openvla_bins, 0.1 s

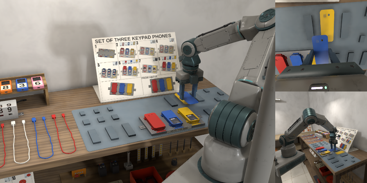R 221 19 1436, -1 89 45, 92 -17 34, 49. Base. Camera 716, 2 -90 -44

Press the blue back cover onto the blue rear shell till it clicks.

118 136 115 128 128 128 103 128 128 128
